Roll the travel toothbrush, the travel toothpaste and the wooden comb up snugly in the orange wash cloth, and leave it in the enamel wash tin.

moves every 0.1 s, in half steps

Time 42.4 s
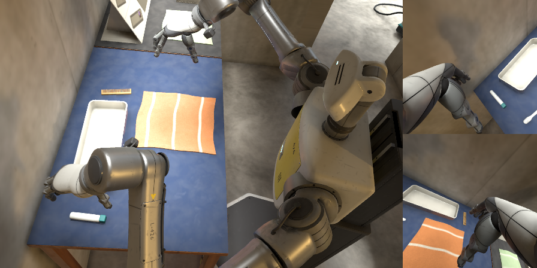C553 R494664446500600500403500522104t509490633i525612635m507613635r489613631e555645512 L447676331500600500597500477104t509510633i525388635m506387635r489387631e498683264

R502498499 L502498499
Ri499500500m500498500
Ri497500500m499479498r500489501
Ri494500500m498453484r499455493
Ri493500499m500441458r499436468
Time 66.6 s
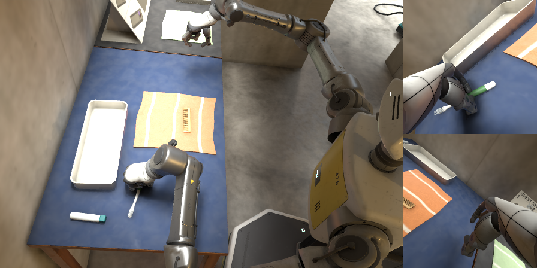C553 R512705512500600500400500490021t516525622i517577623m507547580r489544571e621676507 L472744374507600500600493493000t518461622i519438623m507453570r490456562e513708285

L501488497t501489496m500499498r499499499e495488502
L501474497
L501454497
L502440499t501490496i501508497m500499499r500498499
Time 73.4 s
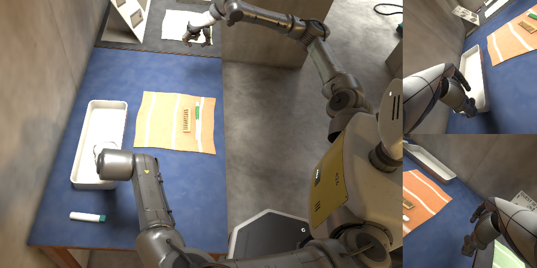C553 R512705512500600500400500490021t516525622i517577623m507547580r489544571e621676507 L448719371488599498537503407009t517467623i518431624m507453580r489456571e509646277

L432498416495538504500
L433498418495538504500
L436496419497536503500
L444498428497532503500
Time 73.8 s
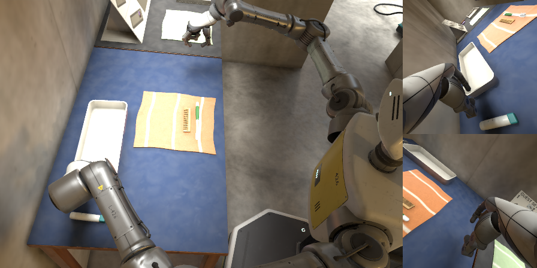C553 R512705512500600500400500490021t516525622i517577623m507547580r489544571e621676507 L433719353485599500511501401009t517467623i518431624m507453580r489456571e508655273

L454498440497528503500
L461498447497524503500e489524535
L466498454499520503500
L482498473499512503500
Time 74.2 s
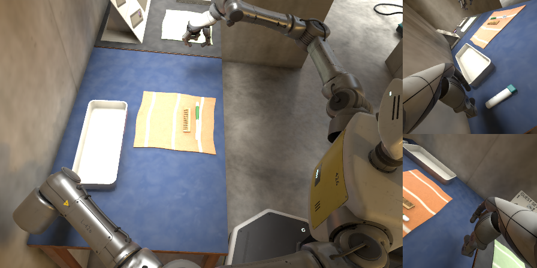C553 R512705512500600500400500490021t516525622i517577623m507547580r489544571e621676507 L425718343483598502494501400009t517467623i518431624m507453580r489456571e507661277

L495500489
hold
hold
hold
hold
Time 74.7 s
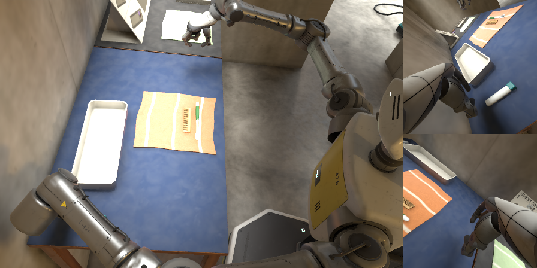C553 R512705512500600500400500490021t516525622i517577623m507547580r489544571e621676507 L424719343482598501494500400009t517467623i518431624m507453580r489456571e506662278

L504500498
hold
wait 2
L514518498t500503500i500497500
L528538499t499507500i499493500
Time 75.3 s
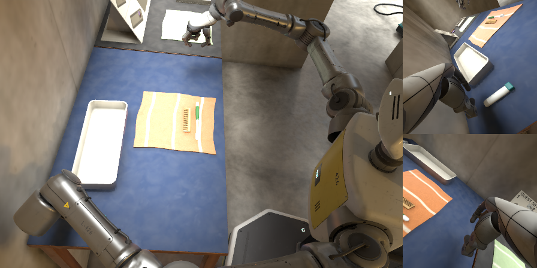C553 R512705512500600500400500490021t516525622i517577623m507547580r489544571e621676507 L426722343482598501494500400011t517469623i518430624m507452580r489456571e507662277

L536550497t499510500i499490500
L538554496e505522472
L535554500e504520481
L528552499e501524488
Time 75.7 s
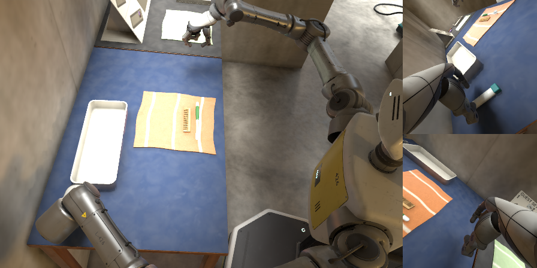C553 R512705512500600500400500490021t516525622i517577623m507547580r489544571e621676507 L433733343482598501494500400024t515477623i517421624m507452580r489456571e508666270

L517544499e499524498
L508538499e498524505
L504534498e498524510
L503528497e498520510
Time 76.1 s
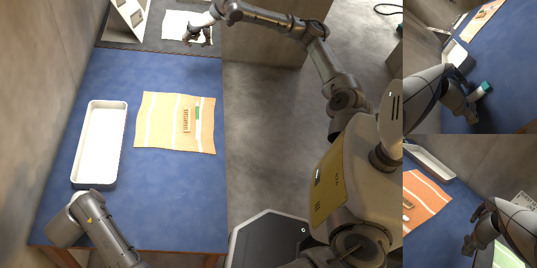C553 R512705512500600500400500490021t516525622i517577623m507547580r489544571e621676507 L435742343482598501494500400024t515478622i517421624m507452580r489456571e509670269

L501514497
hold
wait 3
Lt500497500i500502500
L504498498t501494500i500505500
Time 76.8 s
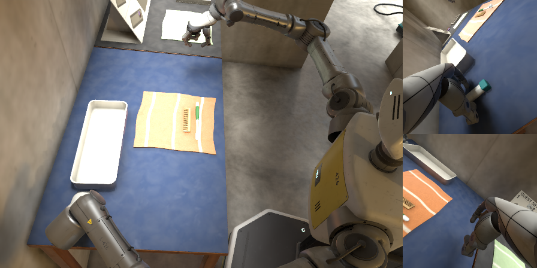C553 R512705512500600500400500490021t516525622i517577623m507547580r489544571e621676507 L435743343482598501494500400024t515477622i517421624m507452580r489456571e508671269

hold
Lt501495500i501505500
Lt501495500i501505500
Lt501495500i501505500
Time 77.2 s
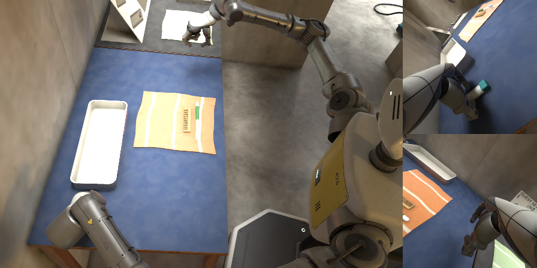C553 R512705512500600500400500490021t516525622i517577623m507547580r489544571e621676507 L435743343482598501494500400014t516471623i518427624m507452580r489456571e509671269

Lt501495500i500505500
Lt501495500i500505500
Lt501495500i500505500
Lt500499500i500502500
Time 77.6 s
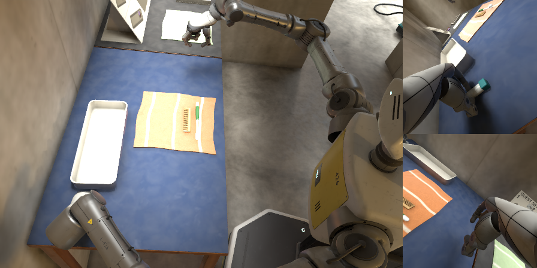C553 R512705512500600500400500490021t516525622i517577623m507547580r489544571e621676507 L435743343482598501494500400007t517466623i518433624m507452580r489456571e509671269

Lt500497499i500503499r500500499
Lt500494498i501506497m500501497r500500497
Lt500492497i501507496
Lt501492498i502507497m500500496r500500497
Lt501492498m500500497r500500497
Lt501492498i501507498m500500497r500500497
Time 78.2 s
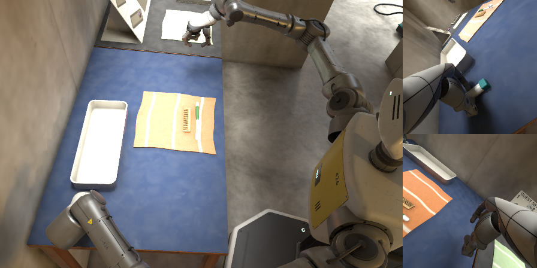C553 R512705512500600500400500490021t516525622i517577623m507547580r489544571e621676507 L435743343482598501494500400005t517464622i519433623m507453576r489456567e508671269

Lt501493498m500500497r500500497
L501496497
L501480497t501493498m500500497r500499497
L501462497
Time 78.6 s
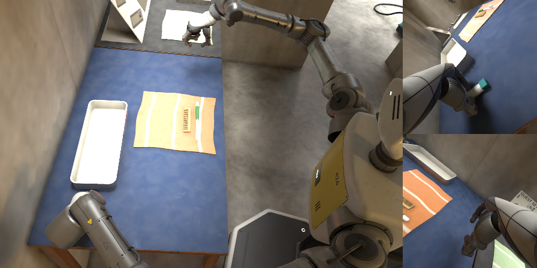C553 R512705512500600500400500490021t516525622i517577623m507547580r489544571e621676507 L435742343482598501494500400005t517464623i518433624m507453572r489456564e509670269

L504442498m500500497r500499497
L504430498
L504420500m500499498r500499498e501462502
L510422507499496498500e503456503
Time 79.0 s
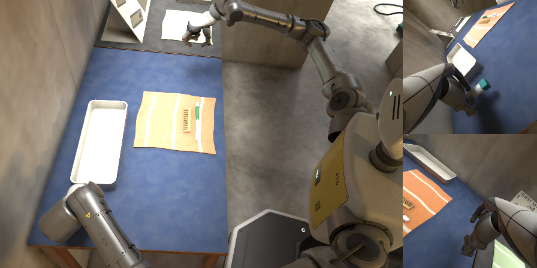C553 R512705512500600500400500490021t516525622i517577623m507547580r489544571e621676507 L435728344482598501494500400005t517464623i518433624m507453569r489455561e509663267

L523432527499486498500e506452499
L537446549500476500500m500499499r500499499e505448502
L552468569500468500500e505444511
L561486578500464500500
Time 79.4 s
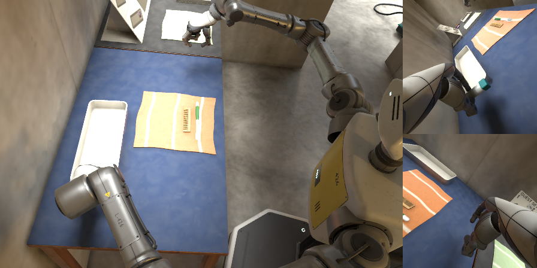C553 R512705512500600500400500490021t516525622i517577623m507547580r489544571e621676507 L442717353483598498511500401006t517464623i518433624m507451568r489453560e511651267

L566496585502464499500
L566498585503462501500
L565498583503462501500
L566498585502462499500
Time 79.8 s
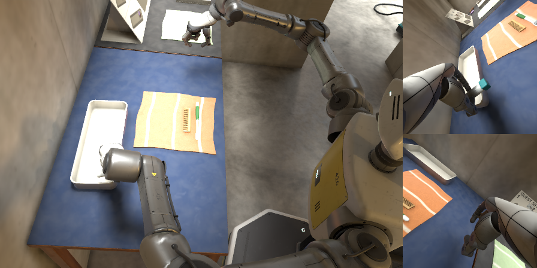C553 R512705512500600500400500490021t516525622i517577623m507547580r489544571e621676507 L455716372484598493538500407006t517464623i518433624m507451568r489453560e510642275

L564498585502462499500
L564496585503462501500
L563496584500462500500e490504585
L563496584500462500500e495498596
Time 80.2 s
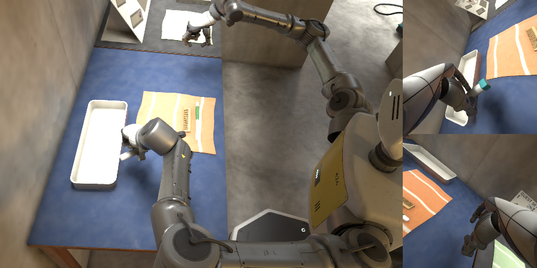C553 R512705512500600500400500490021t516525622i517577623m507547580r489544571e621676507 L469716390487599489562500422006t517464623i518434624m507451568r489453560e508643290

L563496584500462500500e500498605
L562496582500462500500e507498610
L562496582500460500500e515498618
L563496584501462502500e523500621
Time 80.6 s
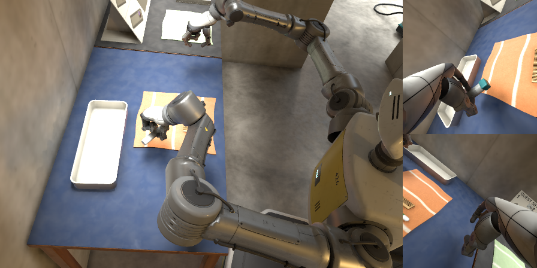C553 R512705512500600500400500490021t516525622i517577623m507547580r489544571e621676507 L482715409491599486582500443006t517464623i518434624m507451568r489453560e509642313

L563496584501462502500e533502623
L562496582500462500500e542506624
L564496581500462500500e551510624
L565496583500462500500e561514624
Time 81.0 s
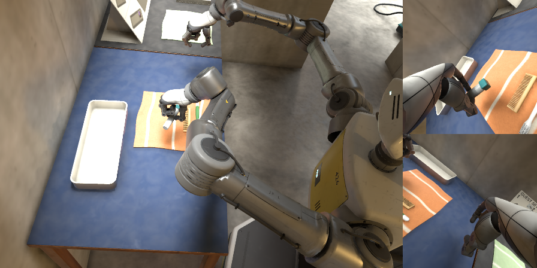C553 R512705512500600500400500490021t516525622i517577623m507547580r489544571e621676507 L495715427495599484595500469006t517464623i518433624m507451568r489453560e517643339

L562496582498462501500
L559502579498464501500
L549526561501472502500
L535552539501482502500
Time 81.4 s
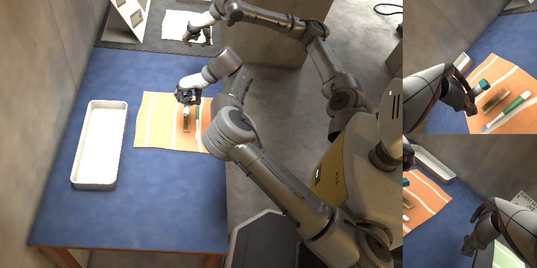C553 R512705512500600500400500490021t516525622i517577623m507547580r489544571e621676507 L507717444499598483600500495006t517464623i518434624m507451568r489453560e531649362

L517556519501490502500
L504544505
L501522497
hold
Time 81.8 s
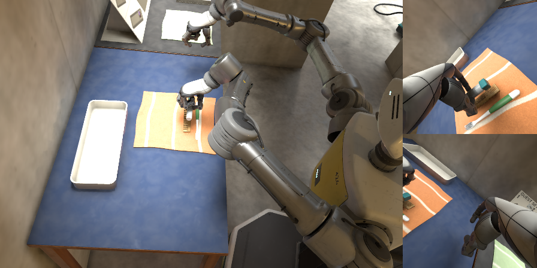C553 R511705512500600500400500490021t516525622i517577623m507547580r489544571e621676507 L509727447500598483600500500006t517464623i518434624m507451568r489453560e535656367

hold
hold
L501498497
hold
L500498496
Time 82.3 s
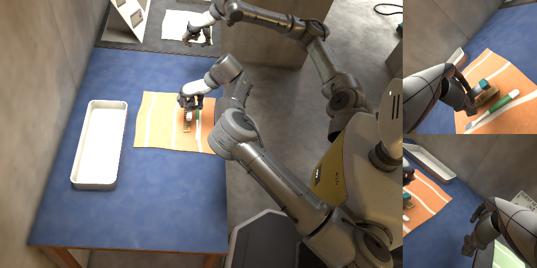C553 R512705512500600500400500490021t516525622i517577623m507547580r489544571e621676507 L509727447499599483600500499006t517464623i518434624m507451568r489453560e534656367

hold
hold
hold
L501518497e508510508
L499540498
